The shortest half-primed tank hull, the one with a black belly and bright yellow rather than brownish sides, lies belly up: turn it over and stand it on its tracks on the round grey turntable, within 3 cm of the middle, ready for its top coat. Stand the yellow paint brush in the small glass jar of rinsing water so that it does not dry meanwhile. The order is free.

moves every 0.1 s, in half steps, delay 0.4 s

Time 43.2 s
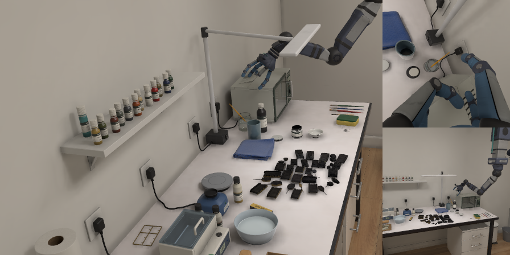C524 R554684794431572493491500600033t500528601i549500654m500577643r446500655e657669804

R538514497536462510500i495500497m500506498r506500498
R544514498542458510500i495500497m500506498r506500498
R547514495545456510500t500500501i495500497m500505498r506500498
R547510495548454510500i496500498m500505498r505500497
R548508496548456510500t500501502m500505498r505500497
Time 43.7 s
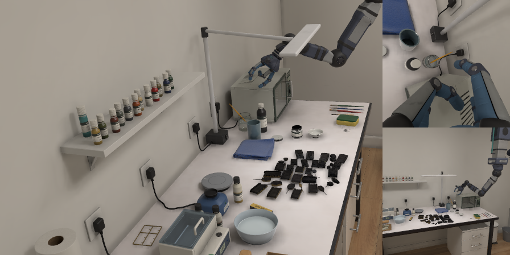C524 R559686793429570493472482594052t500527598i532500651m500595638r462500653e662672804

R550506498546456512500t500501502m500505498r504500497
R551506496548458510500t500501502m500505498r504500497e557520497
R552504498548458510500m500505497e557518497
R552500498549458512500m500505497e557516502
R552498504549458512500m500505497e556514505
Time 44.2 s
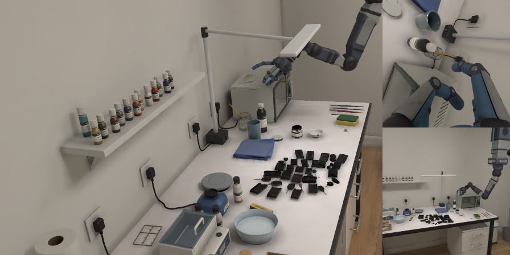C524 R572689792426566491442443559059t500528600i526500647m500602635r471500649e675679805

R552500501549458512500m500505497e556510505
R554506502549460509500m500505497e559508505
R557520502549460506500m500505497
R557534502548460502500m500504497
R558550504547462498500
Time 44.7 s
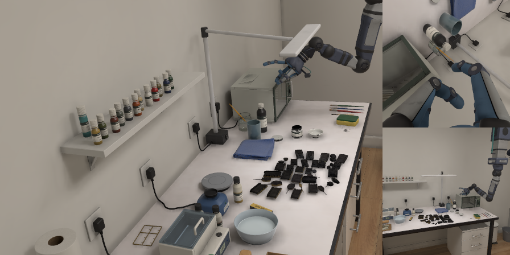C524 R587689792422562489437422502064t500528601i526500647m500609632r474500646e691684806

R561562504544462495500m500501499
R565570505543462493500
R566570507541464492500
R559560505537466493500
R551548505531472493500
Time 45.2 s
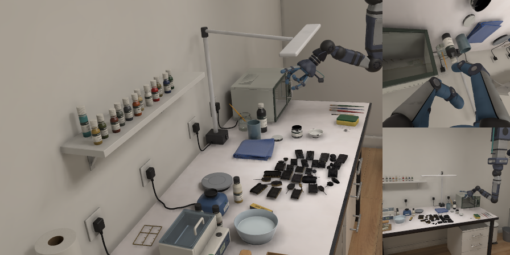C524 R602698793425565488450432446070t500528601i526500647m500614629r474500646e708686808

R537534504523480495500
R522522504514486498500
R511512503
R503502503501498499500
R500500500
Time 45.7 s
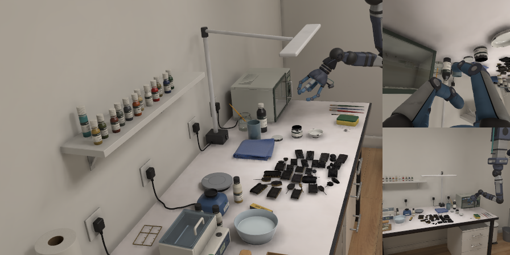C524 R619715794433573489470460413070t500528601i526500647m500614629r474500646e726683811

hold
R500500500
R500490500e501492504
R500474500e501476504
R500460500e500462503
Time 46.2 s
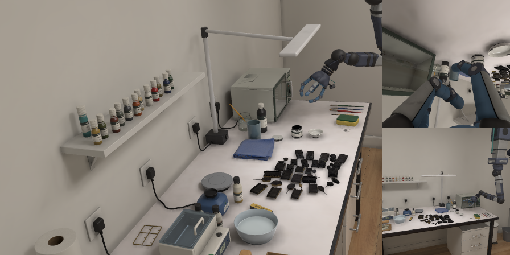C524 R621716795434574489473463411070t500528601i526500647m500614629r474500646e727683811

R500450500e499458501
R500450500e499458501
R500454500e499458501
R500458500e499458501
R500460500e500458500
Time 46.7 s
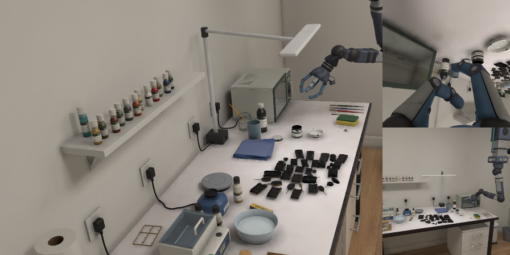C524 R621709795434574490473463411070t500528601i526500647m500614629r474500646e727679811

R500468500e501458501
R500484500e503470503
R500496500
hold
hold
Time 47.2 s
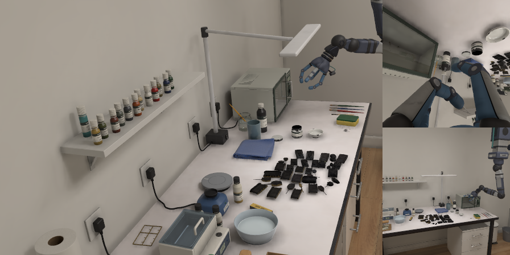C524 R621697795434574490473463411070t500528601i526500647m500614629r474500646e727667811

hold
hold
B497499500
B491497500
B483495500
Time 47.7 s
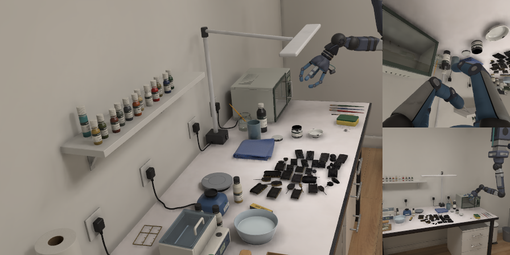C524 R621696795434574489473463411070t500528601i526500647m500614629r474500646e727663811

B475492500
B467490499
B460487499
B454485499
B449484500
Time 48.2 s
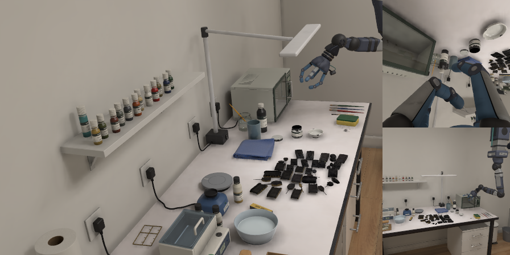C524 R620696790434574489473463411070t500528601i526500647m500614629r474500646e726663807

B444482500
B440481499
B437480499
B434479499
B433479499
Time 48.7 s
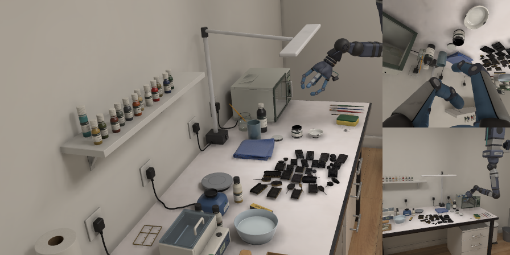C524 R616696765434574490473463411070t500528601i526500647m500614629r474500646e723663784

B433479499
B434479499
B436480499
B439481499
B442482499
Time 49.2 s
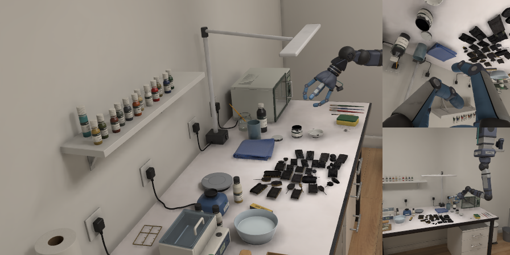C524 R611696728434574490472463411070t500528601i526500647m500614629r474500646e718663747

B447483499
B452484500
B459486500
B465489499
B472492499
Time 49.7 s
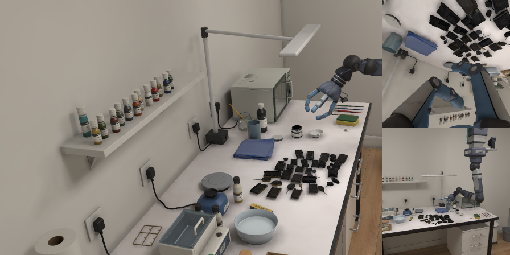C524 R605696690434574490472463411070t500528601i526500647m500614629r474500646e712663706

B480494500
B488496500
hold
hold
hold
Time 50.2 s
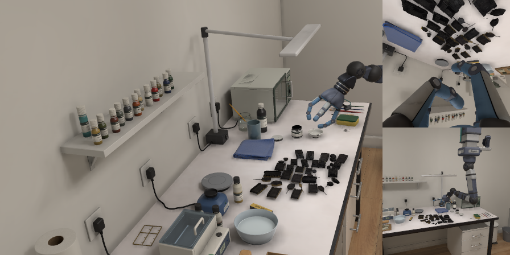C524 R603696673434574490472463411070t500528601i526500647m500614629r474500646e709663689

hold
hold
R494510500500500497500
R487524498500500494500
R477542497502500490500
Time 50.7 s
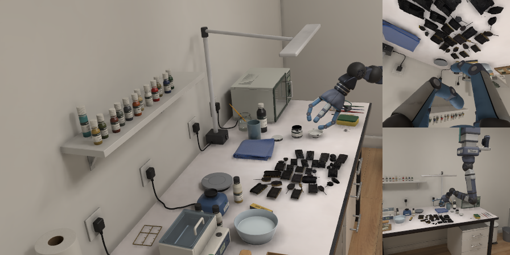C524 R603696671434574490472463411070t500528601i526500647m500614629r474500646e709663686

R472560496503500483500
R463574496505500479500
R461584496506502475500
R461590496509502469500
R463590496514502465500
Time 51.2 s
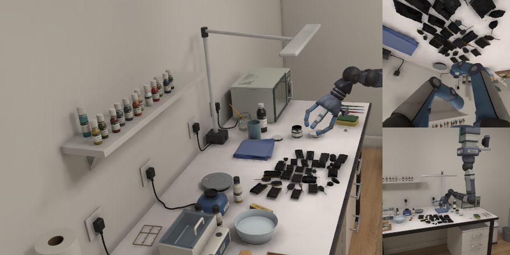C524 R599703671438578491470466411070t500528601i526500647m500614629r474500646e705664686

R472580494515502464500
R482564492517502465500
R492546494515502472500
R497528494512502481500
hold
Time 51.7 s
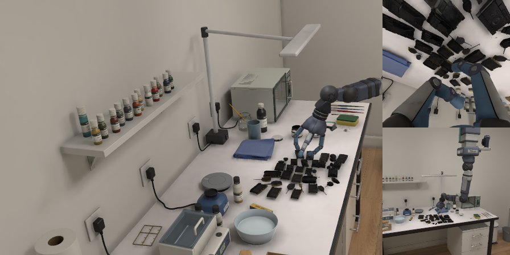C524 R590727670462592499461484409070t500528601i526500647m500614629r474500646e682665682

hold
hold
R500502500
hold
hold
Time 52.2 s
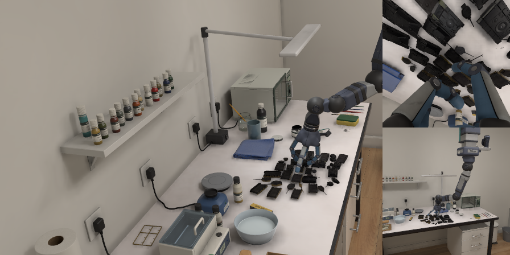C524 R588736669479597509459500409070t500528601i526500647m500614629r474500646e664661675

R501506501500500497500
R501512501499500496500
R500520503497500494500
R500526503497500494500
R500524503497500497500
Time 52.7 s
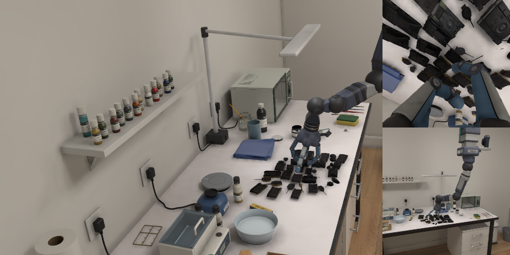C524 R589737669480597509459500409070t500528601i526500647m500614629r474500646e664661675

R501520501
R506514500499500499500
R507508496
R511504495i502500500
R516502493i505500501
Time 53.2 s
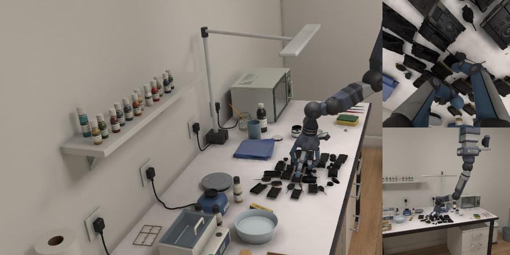C524 R589743669484598508458500409070t500528601i526500647m500614629r474500646e661661676

R514498495i506500501
R507492496499498499500i507500502
R496490501497498494500i506500502
R484488507496500490500i500500501
R473492512493502484500i496500499
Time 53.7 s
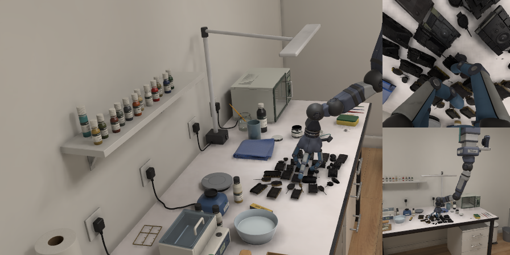C524 R592744668484599507458500409070t500528601i525500646m500614629r474500646e663661676

R468498513492500483500
R473498512493500484500
R486498508495500489500
R493498504i499500500
R499500501499500499500
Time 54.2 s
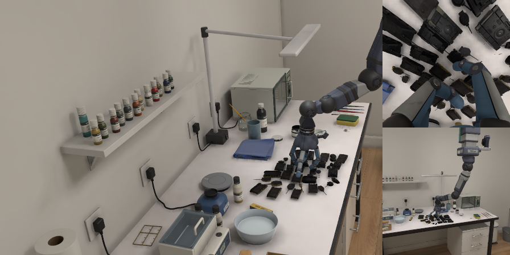C524 R587742670495600503459500409070t500528601i527500647m500614629r474500646e653658677

hold
hold
R500504500
R500508500
R500512500
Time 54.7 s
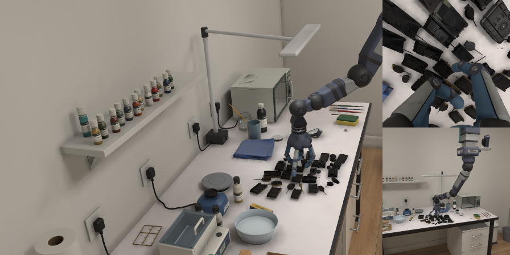C524 R586742671500600500459500409070t500528601i526500647m500614629r474500646e648655678

R499516499
R500516500
R499512501
R500510500
R499508499r500500501
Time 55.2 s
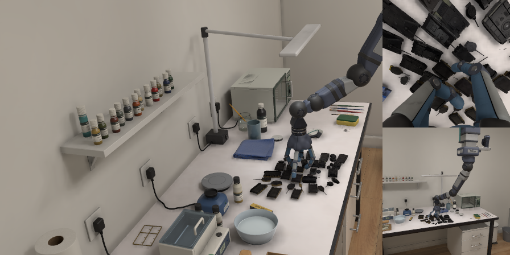C524 R586744671500600500459500409070t500528601i526500647m500614629r474500646e647654678

R500504500
hold
hold
hold
Ri496500501r504500501
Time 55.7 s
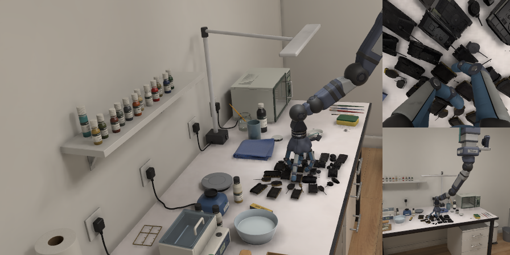C524 R585747671500600500459500409070t500528601i526500647m500614629r475500647e644653678

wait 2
Ri496500500r504500500
Ri496500500
Rr504499500
Ri496500500
Rr504499500
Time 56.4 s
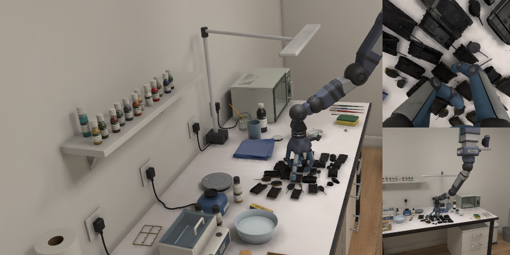C524 R585746671500600500459500409070t500528601i523500648m500614629r477500649e644653678

Ri496501500r504500500
Rr505500500
hold
hold
R503502500
R503498497
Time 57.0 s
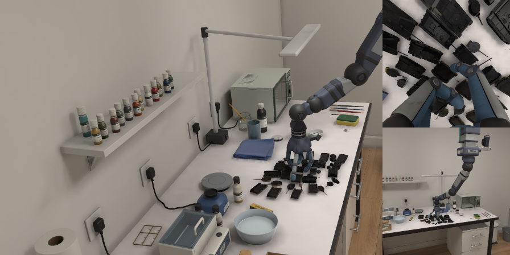C524 R585746671500600500459500409070t500528601i523500650m500614629r478500650e644653678

R500490497
R497480497499500501500
R497468500498504510500i495500499
R497460503498506518500i494500499
R497448506495510532500
R495436510493516542500i494500498
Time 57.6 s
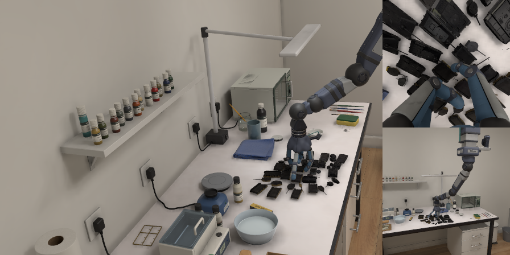C524 R585744670499600500459499409070t500528601i524501650m500614629r478500651e646654678

R498430518490524542500
R487426524486534541500
R478428532483544532500
R471434539480552522500
R463438546475558518500
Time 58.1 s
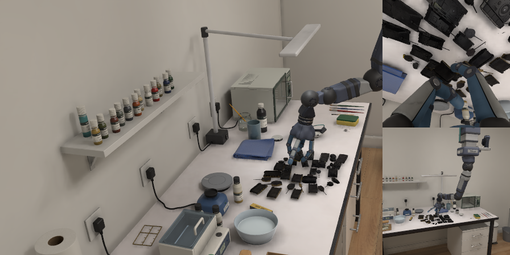C524 R584730672474596497452484414070t500528601i523501651m500614629r478500651e663662681

R463442548473562515500
R466442551471562513500
R469442551471560513500
R476450547474552511500
R479458539479544509500
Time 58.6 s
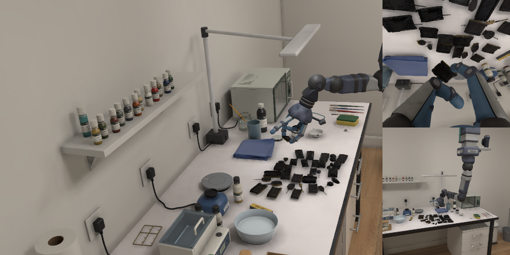C524 R575710683449586499423455455070t500528601i523501651m500614629r477500651e673664684

R485468531483532508500
R491480520489520505500
R495490513496510501500
R499498501500504500500
hold
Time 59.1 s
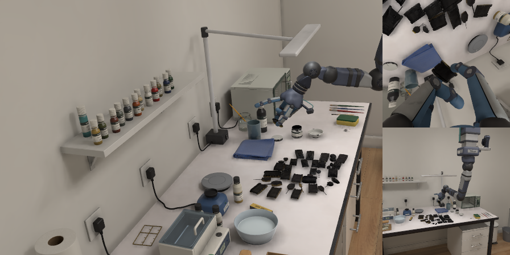C524 R568698694443582505418442501070t500528601i523501651m500614629r477500651e669663685

hold
hold
hold
B495503500
B485509500
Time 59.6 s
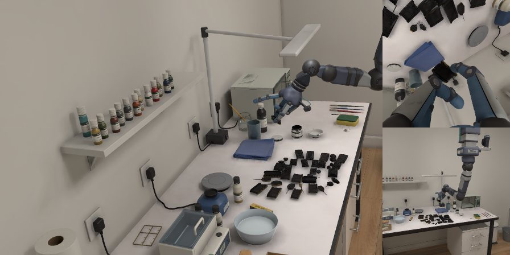C524 R567696696442581506419442509070t500528601i523501651m500614629r477500651e668663685

B473515500
R497498500 B463520500
B456524501
B450527501
B445530500
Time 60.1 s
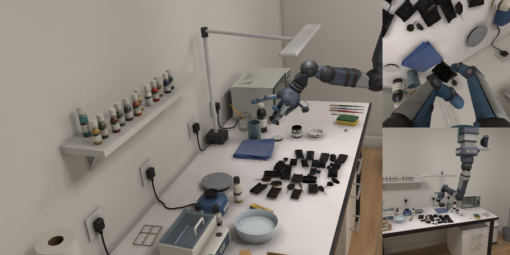C524 R562696692442581506419441508070t500528601i523501651m500614629r477500651e662663682

B443531500
B444530500
B448528500
B453526501
B460523501
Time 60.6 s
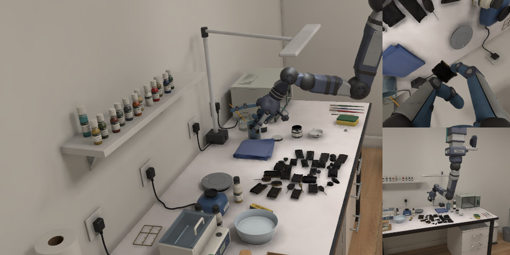C524 R536696674442581506419441508070t500528601i523501651m500614629r477500651e637663663

B468518500
B478512500
B489505500
hold
hold
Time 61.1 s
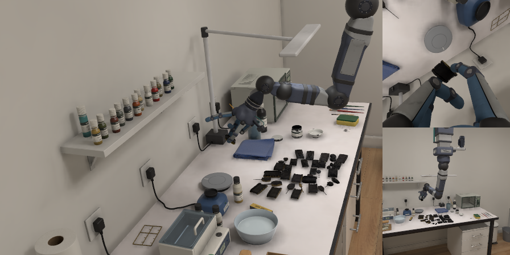C524 R514696659442581506419441508070t500528601i523501651m500614629r477500651e617663650

hold
hold
hold
R500504500
R500516500e500516500
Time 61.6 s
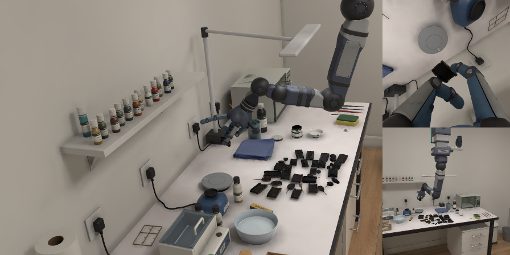C524 R511696656442581506419442508070t500528601i523501651m500614629r477500651e612663646

R500532500e500534500
R500546500e500544500
R500552500e503544500
R500548500e503542500
R500542500e500540500
R500538500e500540500
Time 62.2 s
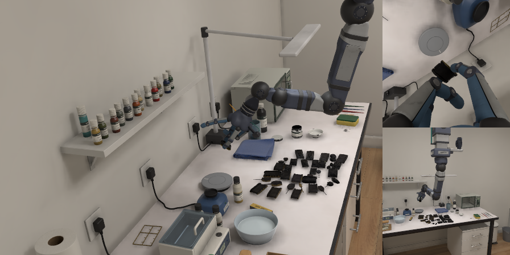C524 R511701656442581506419442508070t500528601i523501651m500614629r477500651e612667646

R500540500e500540500
R500540500e500540500
R500538500e500540500
R500528500e497540500
R500514500e497526500
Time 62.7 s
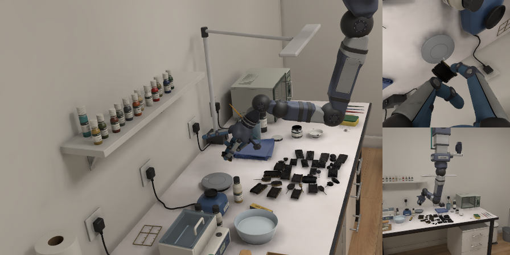C524 R511715656442581506419442508070t500528601i523501651m500614629r477500651e612680646

hold
hold
hold
hold
R489506502500500503500
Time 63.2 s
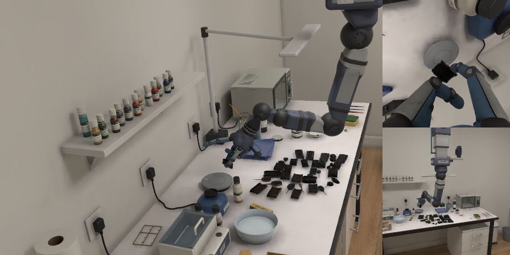C524 R511721656442581506419441508070t500528601i523501651m500614629r477500651e612688646

R476510503501500504500
R456514508501500507500
R440520509500500511500
R430522513501500516500
R427524513501500516500
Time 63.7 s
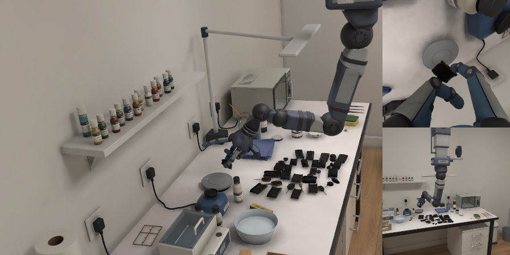C524 R509722656441580506420440508070t500528601i523501651m500614629r477500651e611688646

R426524512501500516500
R426524512501500516500
R433526511502500514500
R442528511501500513500
R457530507501500510500
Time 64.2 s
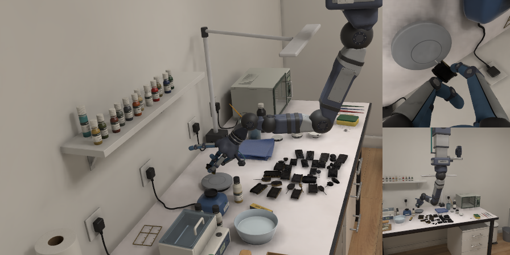C524 R492728659432573507427432508070t500528601i523501651m500614629r477500651e602685647

R473532503501500507500
R492530500
R507522499
R517514498
R523508498500500497500
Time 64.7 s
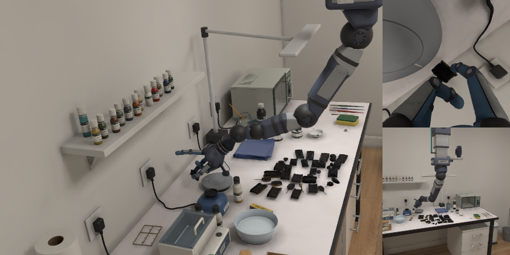C524 R476735662425565508435424507070t500528601i523501651m500614629r477500651e589678649

R526502498
R527502497
R527502497500500497500
R527500497
R527498497500500497500
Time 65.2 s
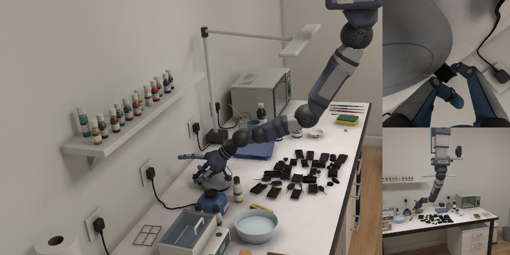C524 R480739661425565508435424507070t500528601i523501651m500614629r477500651e591680649

R527500497499500496500
R527500497499500493500
R530500497499500493500
R530500497499500493500
R530502497499500490500
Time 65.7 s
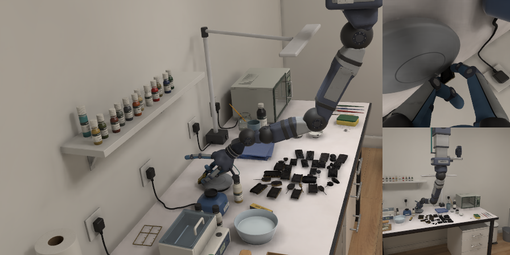C524 R487739660426567508433426507070t500528601i523501651m500614629r477500651e597683648

R530502497499500490500
R530502497499500493500
R526504498499500493500
R520504498499500493500
R513502499500500494500
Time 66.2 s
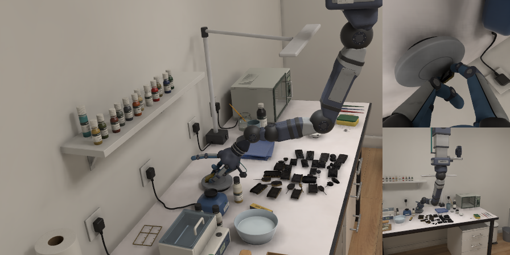C524 R496739659432573507427432508070t500528601i523501651m500614629r477500651e604686647

R508504500
hold
hold
Ri504500500r496500500
hold
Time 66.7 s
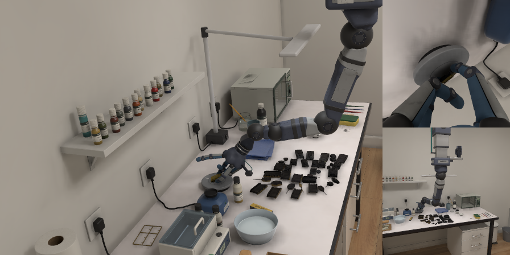C524 R500740659436576507424435508070t500528601i523501651m500614629r478501651e607687647

Ri504499500
Ri504498500r496498500
hold
Ri505497500r496497500
Ri506497500r494497500
Ri507497501r493497501
